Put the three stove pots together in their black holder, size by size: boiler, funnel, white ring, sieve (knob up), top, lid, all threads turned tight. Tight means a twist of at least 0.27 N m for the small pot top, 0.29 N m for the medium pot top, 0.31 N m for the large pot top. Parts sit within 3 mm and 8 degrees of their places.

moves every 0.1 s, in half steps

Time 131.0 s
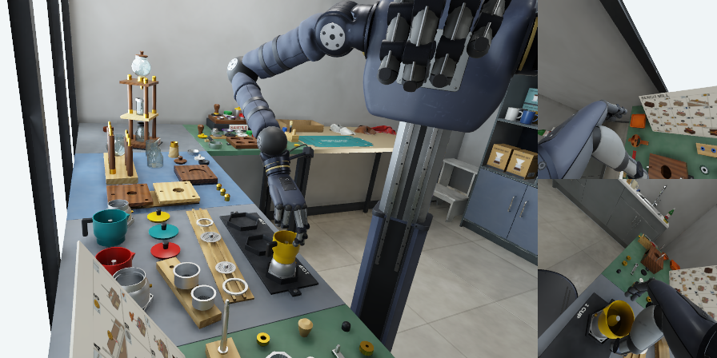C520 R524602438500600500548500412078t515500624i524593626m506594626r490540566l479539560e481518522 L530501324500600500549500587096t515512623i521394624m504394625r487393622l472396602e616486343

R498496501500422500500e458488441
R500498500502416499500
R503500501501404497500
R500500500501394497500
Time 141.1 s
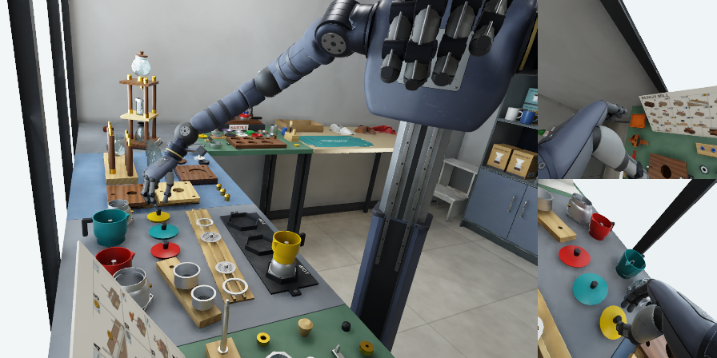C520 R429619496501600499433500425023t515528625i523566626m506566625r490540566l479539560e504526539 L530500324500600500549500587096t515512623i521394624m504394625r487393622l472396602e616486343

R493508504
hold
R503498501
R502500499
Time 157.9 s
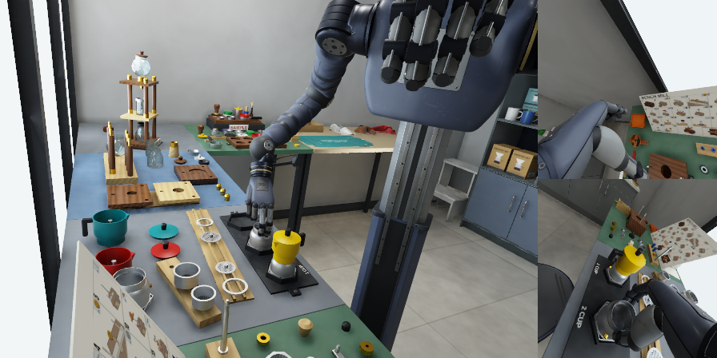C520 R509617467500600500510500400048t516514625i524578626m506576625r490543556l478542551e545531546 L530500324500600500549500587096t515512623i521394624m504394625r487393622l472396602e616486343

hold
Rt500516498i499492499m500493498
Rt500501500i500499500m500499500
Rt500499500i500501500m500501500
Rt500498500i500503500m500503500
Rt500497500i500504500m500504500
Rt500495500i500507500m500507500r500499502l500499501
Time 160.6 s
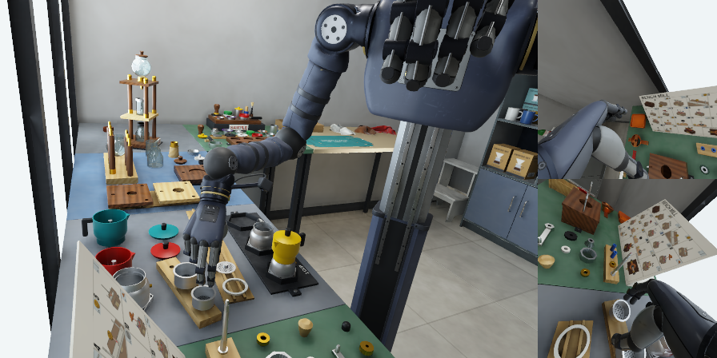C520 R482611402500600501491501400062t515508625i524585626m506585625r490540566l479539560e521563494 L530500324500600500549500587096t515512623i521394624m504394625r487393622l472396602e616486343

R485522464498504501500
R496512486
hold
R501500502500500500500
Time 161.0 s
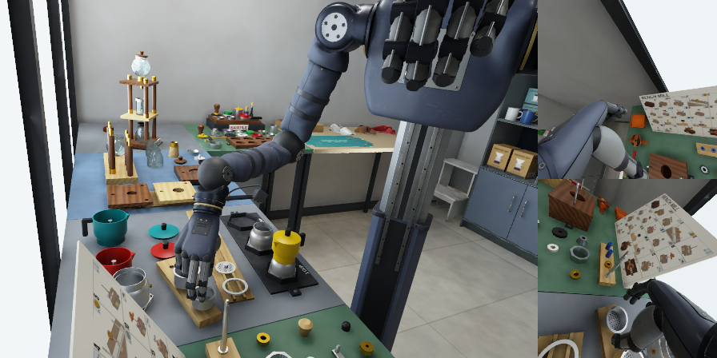C520 R480614397500600500490500401062t515508625i524585626m506585625r490540566l479539560e521564489 L530500324500600500549500587096t515512623i521394624m504394625r487393622l472396602e616486343

hold
hold
R498516501
R499530503
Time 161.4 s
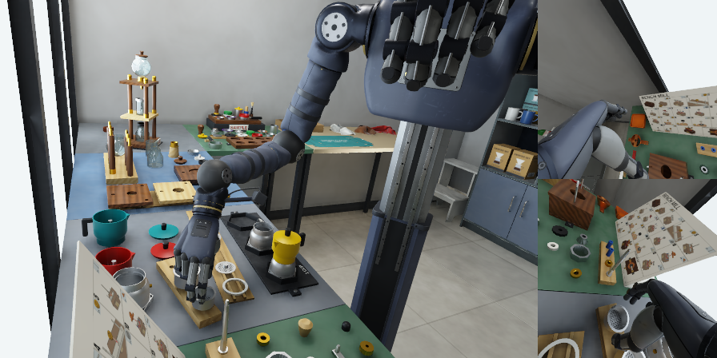C520 R480617397500600500490500401062t515508625i524585626m506585625r490540566l479539560e520564489 L530500324500600500549500587096t515512623i521394624m504394625r487393622l472396602e616486343

R499532503
R498526501
R500516500
hold
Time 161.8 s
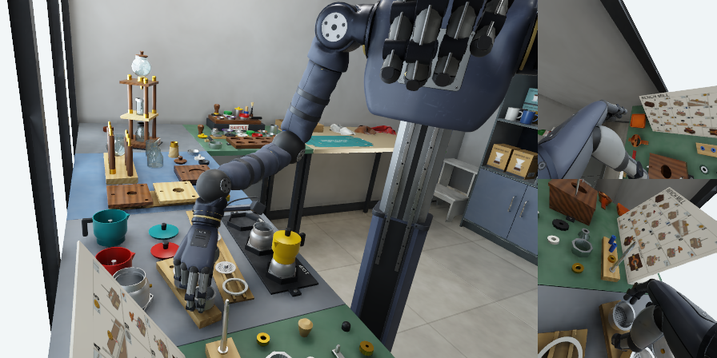C520 R480621398500600500490500401062t515508625i524585626m506585625r490540566l479539560e521564488 L530500324500600500549500587096t515512623i521394624m504394625r487393622l472396602e616486343

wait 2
Rt500506500i500493500m500492500
Rt500510500i500489500m500488500
Ri500489500m500488500
Rt500510500m500494500
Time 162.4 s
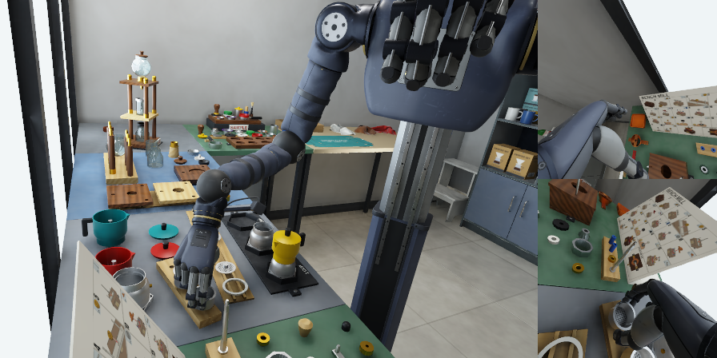C520 R480621398500600500490500401044t515516625i524575626m506574626r490540566l479539560e521564489 L530500324500600500549500587096t515512623i521394624m504394625r487393622l472396602e616486343

Rt500499500i500494500m500495500
Rt500502499i500497499m500499499l500500499
Rt501506499i499495499m500497499r500500497l500500497
Rt501508498i499498499m500499499l501500497
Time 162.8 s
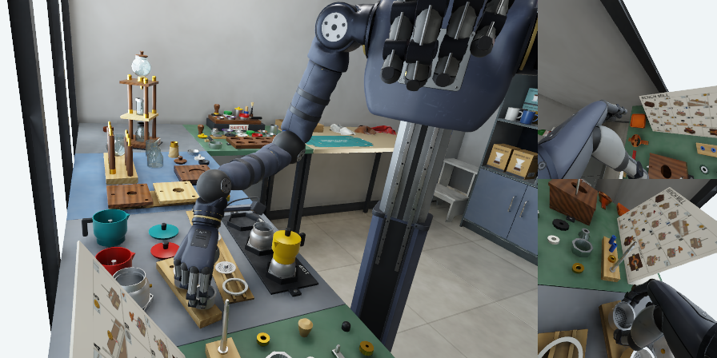C520 R480621398500600500490500401042t515515625i524573626m506572625r490540566l479539559e521564489 L530500324500600500549500587096t515512623i521394624m504394625r487393622l472396602e616486343

R500482500t501509498i499496499m500497499r500500497
R500452500t500508499i500495499m500496499r500500497l501501497
R507436517i500494499r500500497e506498523
R520436547r500500497
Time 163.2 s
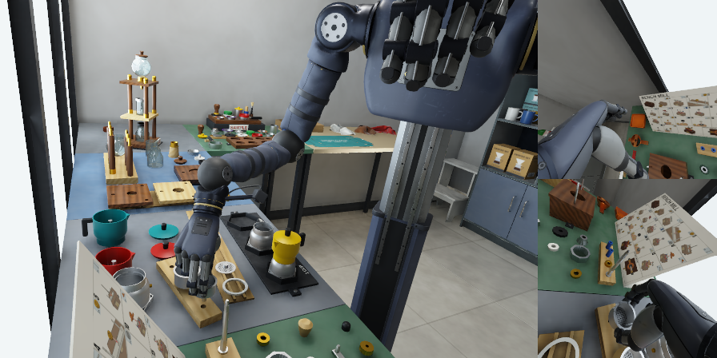C520 R480613399500600500490500401040t515517624i524573625m506572625r490540561l479540555e521564491 L530500324500600500549500587096t515512623i521394624m504394625r487393622l472396602e616485343

R533450574r500501497l500500498
R538468588
R539484594
R539488594500502500500r499501499l500501499e550472589
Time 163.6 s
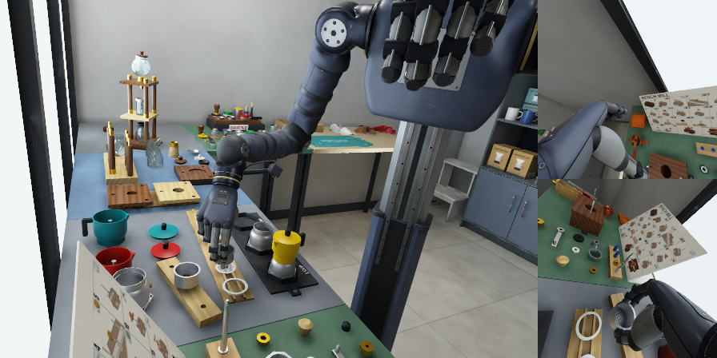C520 R487605414500600500489500401040t515517624i524573625m506571625r491540559l479540553e528560509 L530500324500600500549500587096t515512623i521394624m504394625r487393622l472396602e616486343

R541490593e555464586
R542490595e552456585
R542490595t501507499r500501499e551448584
R542490595e552440581
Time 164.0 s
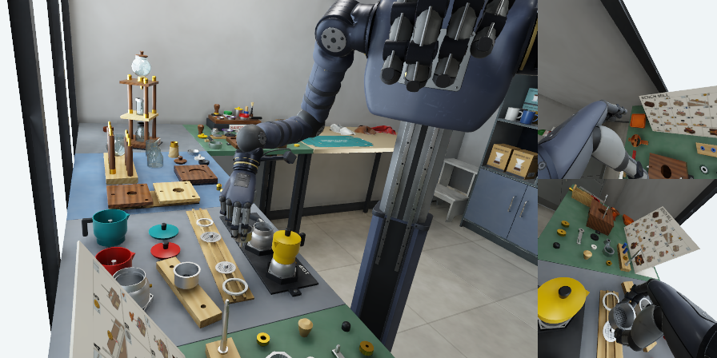C520 R497602437499600500489500401040t515517624i524573625m506571625r490541558l479541552e540550528 L530500324500600500549500587096t515512623i521394624m504394625r487393622l472396602e616486343

R539492594e553430575
R539494594e552422571
R540500591e550420563
R538512588
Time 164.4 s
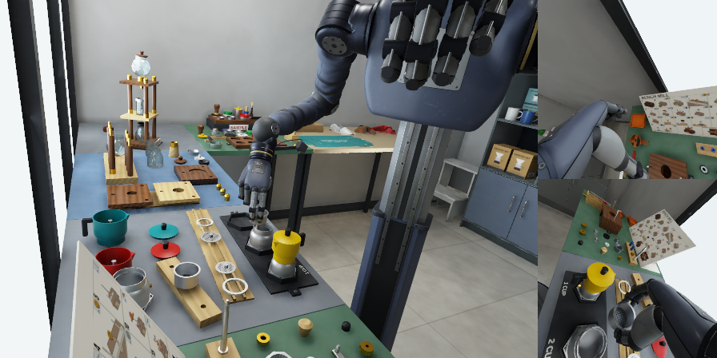C520 R505601458499600500489500401040t515517624i524572625m506571625r490542557l479541552e551534544 L530500324500600500549500587096t515512623i521394624m504394625r487393622l472396602e616486343

R529528568502502499500
R515542536
R505538511
hold
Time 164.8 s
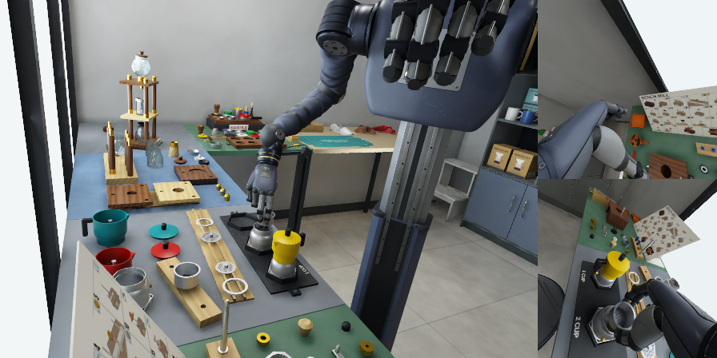C520 R509608468500600500488500401040t515517624i524572625m506571625r490542557l479541552e555527548 L530500324500600500549500587096t515512623i521394624m504394625r487393622l472396602e616486343

R499504498
hold
hold
R500508500t500504500i500498500m500499500
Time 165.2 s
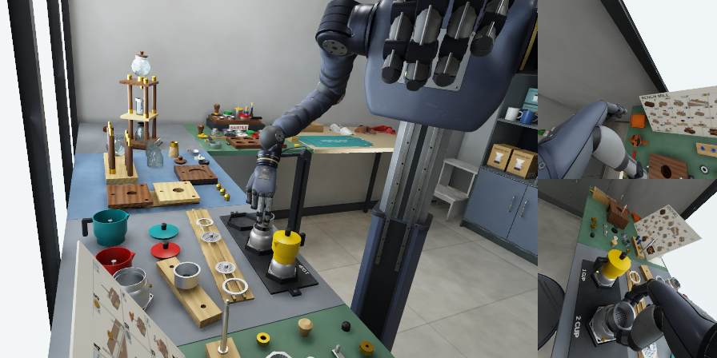C520 R509609467500600501488501401040t515517624i524572625m506571625r490542557l479541552e554528548 L530500324500600500549500587096t515512623i521394624m504394625r487393622l472396602e616486343

R497518499t499500500i500499500m500499500
R496522501t500498500i500502500m500502500
R497518499
R500510500
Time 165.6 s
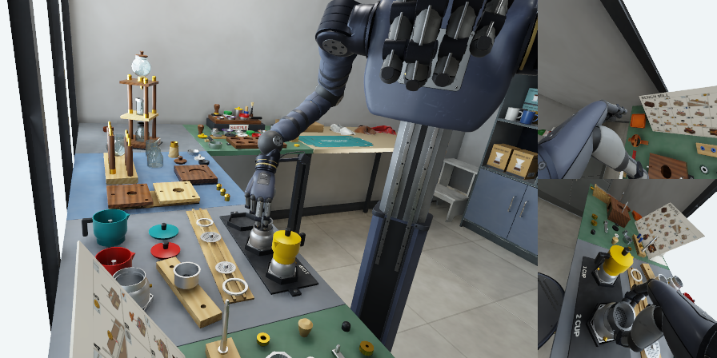C520 R509613467500600501488501401043t515515624i524574625m506572625r490542557l479541552e553530547 L530500324500600500549500587096t515512623i521394624m504394625r487393622l472396602e616486343

hold
hold
hold
hold
Rt500496500i500506500m500506500r500500502l500500502
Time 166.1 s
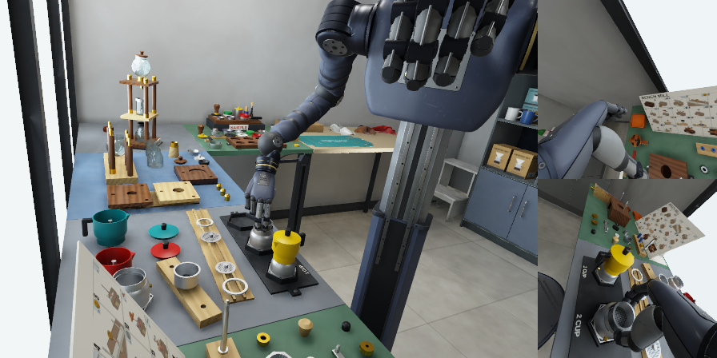C520 R509613467500600501488501401044t515515624i524575625m506573625r490542557l479541552e553530547 L530500324500600500549500587096t515512623i521394624m504394625r487393622l472396602e616486343

Rm500508500l501498503
Rt500497500r500499506l500498505
Rt500501500m500503500l500499504
Rr500499505l500500503
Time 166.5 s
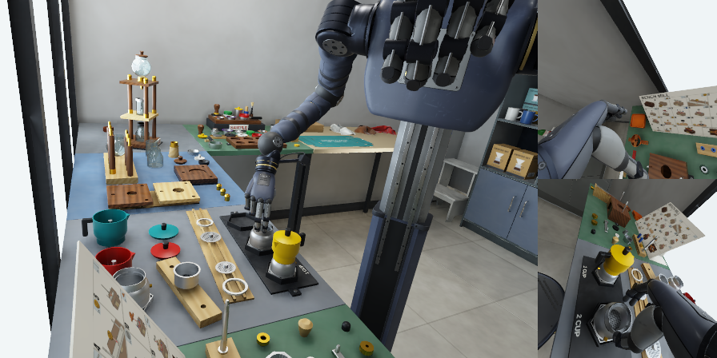C520 R509613467500600501488501401054t515512624i524580625m506581625r490541563l478539557e553530547 L530500324500600500549500587096t515512623i521394624m504394625r487393622l472396602e616486343

Rm500499500r500499503
Rr500500502l501500502
Rr500500501
hold
R497486502498502501500t500496500i500504500m500504500
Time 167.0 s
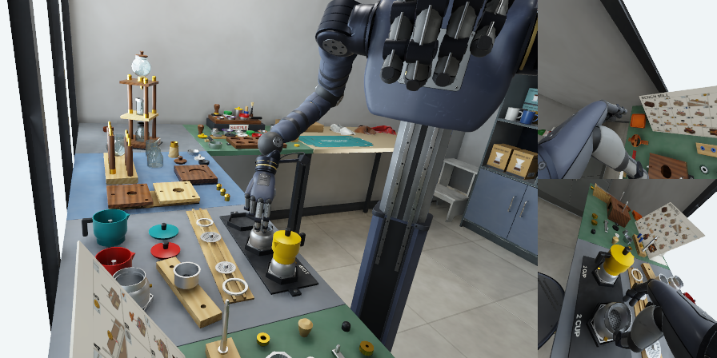C520 R509613467500600501488501401052t515513624i524580625m506580625r490540566l479539559e553530547 L530500324500600500549500587096t515512623i521394624m504394625r487393622l472396602e616486343

R488462508498506501500e512484507
R471460517500516500500
R449480527500526500500
R434504537500534500500
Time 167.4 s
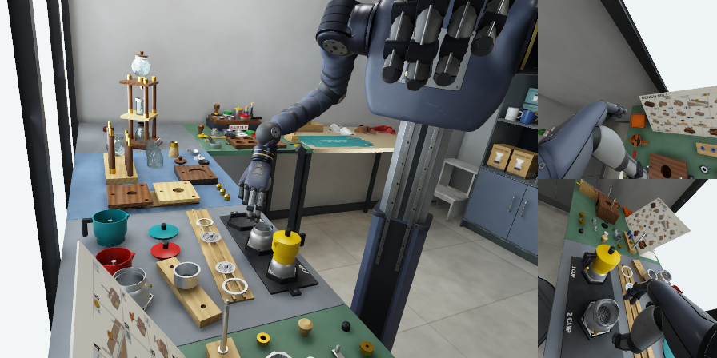C520 R502607471500600500476500403059t515510624i524584625m506584625r490540566l479539560e555527548 L530500324500600500549500587096t515512623i521394624m504394625r487393622l472396602e616485343

R427518539500536500500
R429524538500536500500
R429526538500536500500e502532477
R429526538500536500500e499536474
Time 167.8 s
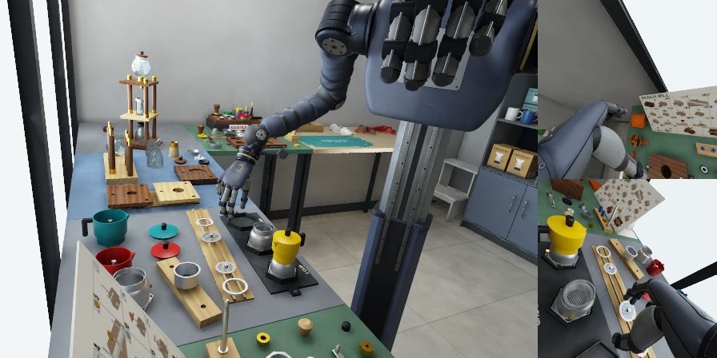C520 R487612479500600500451500413059t515510624i524584625m506584625r490540566l479539560e555532544 L530500324500600500549500587096t515512623i521394624m504394625r487393622l472396602e616485343

R430526540500536500500e495536475
R432528539501534502500
R432530536501534502500
R442534532501530502500
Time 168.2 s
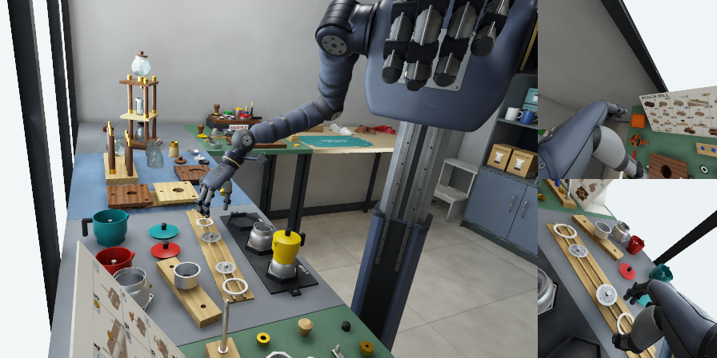C520 R471618488500600499430500429059t515510624i524584625m506584625r490540566l479539560e553540538 L530500324500600500549500587096t515512623i521394624m504394625r487393622l472396602e616486343

R458536523500522500500
R476526514500512500500
R489512505
R498502501503502501500
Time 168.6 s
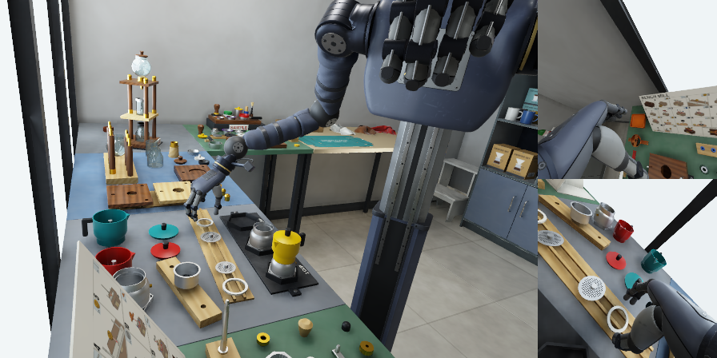C520 R465623491500600499422500437059t515510624i524584625m506584625r490540566l479539560e550544535 L530500324500600500549500587096t515512623i521394624m504394625r487393622l472396602e616486343

hold
hold
hold
R500514500
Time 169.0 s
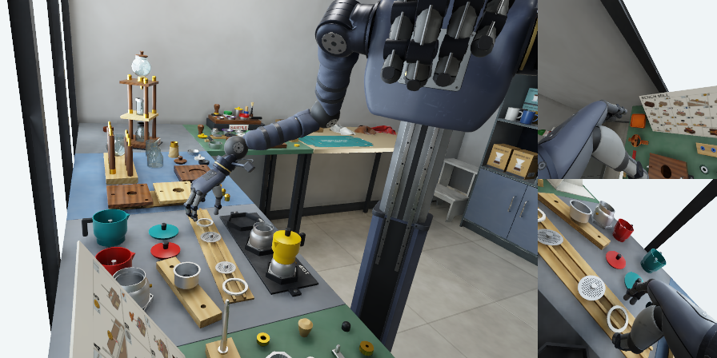C520 R465623491500600500422500437059t515510624i524584625m506584625r490540566l479539560e550545534 L530500324500600500549500587096t515512623i521394624m504394625r487393622l472396602e616486343

R500528500
R500528500
R500522500
hold
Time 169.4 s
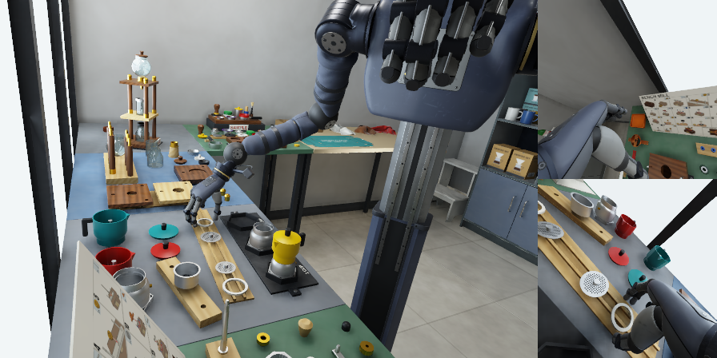C520 R465629491500600500422500437059t515510624i524584625m506584625r490540566l479539560e549546533 L530500324500600500549500587096t515512623i521394624m504394625r487393622l472396602e616486343

hold
R500500500
hold
Rt500505500i499496500m500496500
Rt500513500i499488500m500488500
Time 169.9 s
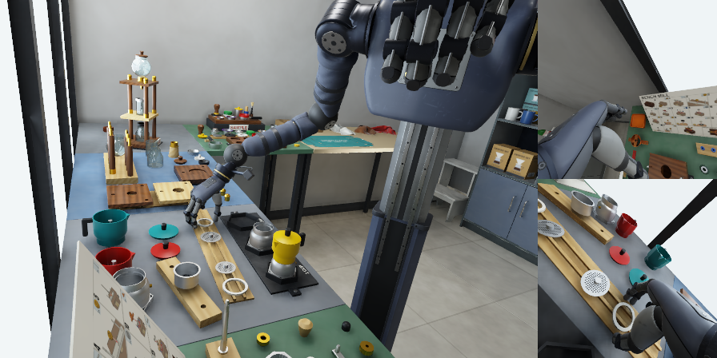C520 R465629491500600500422500437059t515510624i524584625m506584625r490540566l479539560e549546533 L530500324500600500549500587096t515512623i521394624m504394625r487393622l472396602e616486343

Rt500513500i500488500
Rt500501500i500499500m501500500
Rt500505499i500501499m500500499r500500498l500500498
Rt501506499r500500497
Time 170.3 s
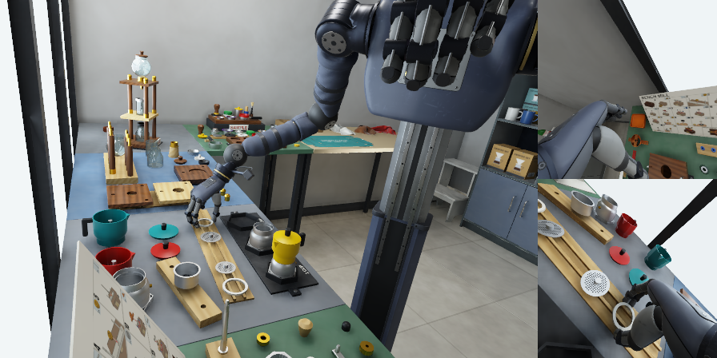C520 R465629491500600500422500437047t515516624i524578625m506578625r490540566l479539559e549546533 L530500324500600500549500587096t515512623i521394624m504394625r487393622l472396602e616486343

R503496501i500498499m500497499l500500497
R509472496498496501500i500496500m500496500r500500497
R521450488498488501500t500504500r500500497l501501498
R543448478500478500500l501501498e524470525
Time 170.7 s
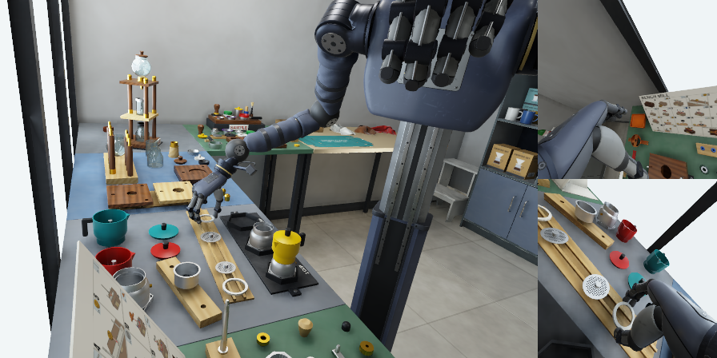C520 R467624490500600500425499434045t515517624i524577625m506578625r490540562l479539556e551543536 L530500324500600500549500587096t515512623i521394624m504394625r487393622l472396602e616486343

R563456468500470500500i499498500r500501498l500501498
R571466462500466500500
R571472462500464500500
R571476462499464498500
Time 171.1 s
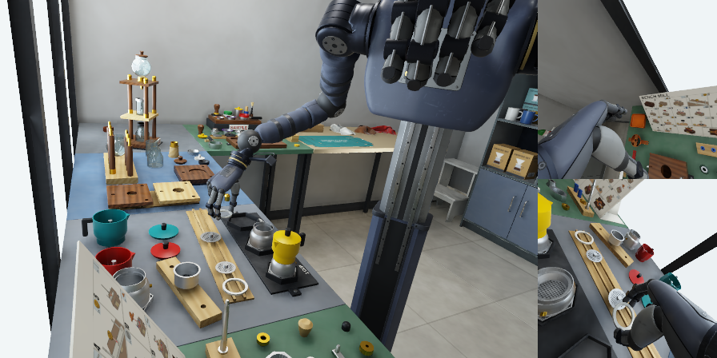C520 R482616482499600500443500418046t515516625i523577625m506577625r490541560l478540554e555536542 L530500324500600500549500587096t515512623i521394624m504394625r487393622l472396602e616485343

R571480462499464498500
R571480462499464498500
R571480462500464500500e501478516
R569482463500466500500e501484512
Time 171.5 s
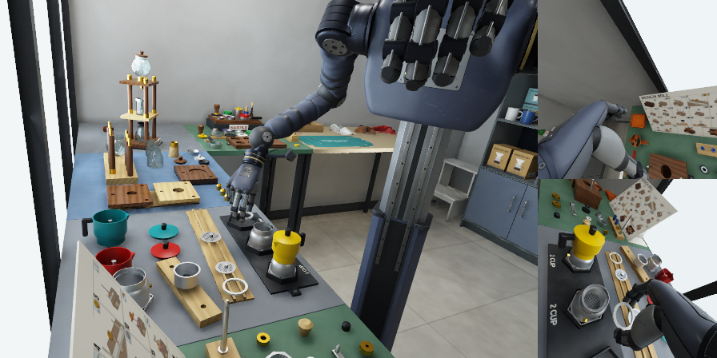C520 R495612475500600500464500407046t515516625i523577625m506577625r490541560l478540554e556529546 L530500324500600500549500587096t515512623i521394624m504394625r487393622l472396602e616485343

R564488466499468498500e496488508
R551500473499474498500e491496504
R535512481500482500500
R517510489500490500500
